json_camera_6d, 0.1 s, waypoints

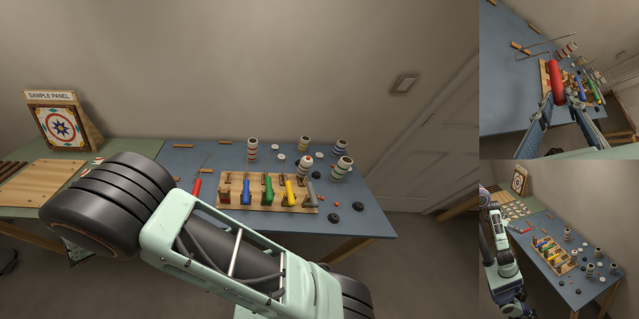R -186 158 590, 66 -18 73, 54 -57 -62, 27. Base. Camera 675, 0 -70 -72
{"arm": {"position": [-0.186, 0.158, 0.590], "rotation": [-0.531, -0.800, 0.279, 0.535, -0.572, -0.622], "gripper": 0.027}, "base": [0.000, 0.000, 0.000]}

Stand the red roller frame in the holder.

{"arm": {"position": [-0.142, 0.142, 0.589], "rotation": [-0.598, -0.705, 0.381, 0.328, -0.649, -0.687], "gripper": 0.016}, "base": [0.000, 0.000, 0.000]}
